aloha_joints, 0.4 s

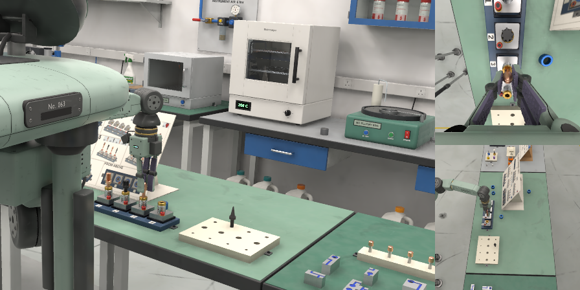R joints -50 106 87 82 74 95 -109, 794 76 101, 0 0 -100, 97 -23 0, 16. Torso joints 606. Base. Camera -605 -614 584, 92 31 -22, 34 -94 7
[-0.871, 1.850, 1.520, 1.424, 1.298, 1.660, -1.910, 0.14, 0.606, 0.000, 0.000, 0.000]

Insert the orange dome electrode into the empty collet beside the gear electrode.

[-0.873, 1.839, 1.530, 1.434, 1.307, 1.646, -1.914, 0.25, 0.606, 0.000, 0.000, 0.000]
